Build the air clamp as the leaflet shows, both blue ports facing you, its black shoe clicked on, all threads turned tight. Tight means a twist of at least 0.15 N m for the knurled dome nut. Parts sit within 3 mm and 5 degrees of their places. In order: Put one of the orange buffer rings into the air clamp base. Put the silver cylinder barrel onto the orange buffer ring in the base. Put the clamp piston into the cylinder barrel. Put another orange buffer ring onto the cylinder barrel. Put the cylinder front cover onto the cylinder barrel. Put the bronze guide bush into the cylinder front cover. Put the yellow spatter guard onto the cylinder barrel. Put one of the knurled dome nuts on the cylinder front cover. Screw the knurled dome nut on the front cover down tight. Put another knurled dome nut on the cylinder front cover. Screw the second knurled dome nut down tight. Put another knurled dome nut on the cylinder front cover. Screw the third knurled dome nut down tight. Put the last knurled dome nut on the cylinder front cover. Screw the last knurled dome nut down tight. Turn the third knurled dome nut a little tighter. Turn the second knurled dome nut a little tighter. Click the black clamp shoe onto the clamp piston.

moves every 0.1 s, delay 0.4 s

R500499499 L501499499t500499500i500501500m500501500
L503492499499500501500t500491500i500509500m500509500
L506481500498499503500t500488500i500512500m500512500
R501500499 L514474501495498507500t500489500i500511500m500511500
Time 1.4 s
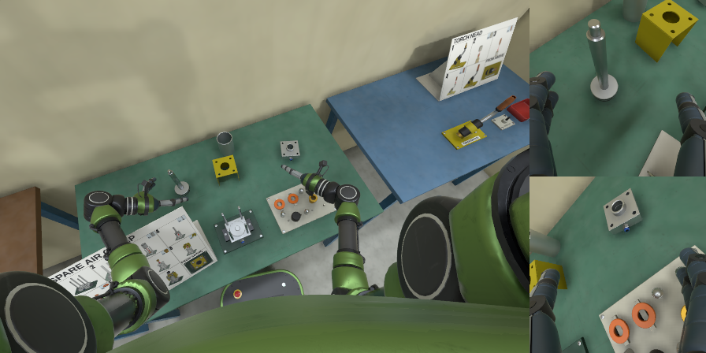C563 R534713362476568569591541492126t500425646i512574647m488574647e547653242 L406713342533566567589502454126t500575645i512426647m488426647e428652251

L525473501490497512500t500489500i500511500m500511500
L536475502487496515500t500489500i500511500m500511500
L544477503485494517500t500489500i500511500m500511500
L553480503485492515500t500489500i500511500m500511500
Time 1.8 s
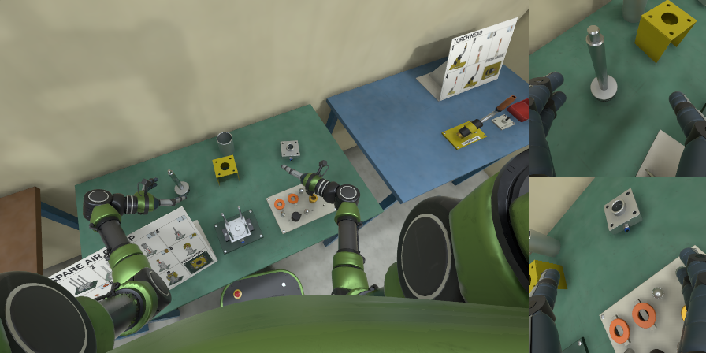C563 R533713362476568569591541492126t500425646i512574647m488574647e547653242 L407710342532568566589503455112t500565646i512436647m488436647e429652250

L562485503486491511500t500489500i500511500m500511500
L569493503488491506500t500489500i500511500m500511500
L572502504490491503500t500489500i500511500m500511500
L565509503492493501500t500496500i500503500m500503500
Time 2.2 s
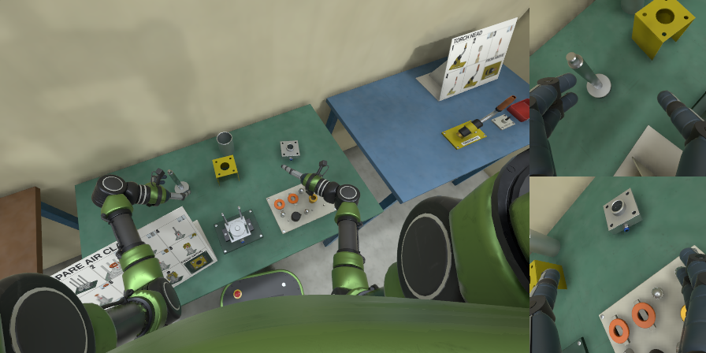C563 R534713362476568569591541492126t500425646i512574647m488574647e547653242 L417703343517580557590511458086t500552646i512449647m488449647e436653245

L554511502494494500500t500485497i500512498m500512498
L537509501496496499500t500496499i500503499m500503499
L521506500t500486497i500512498m500512498
Lt500504501i500498501m500498501
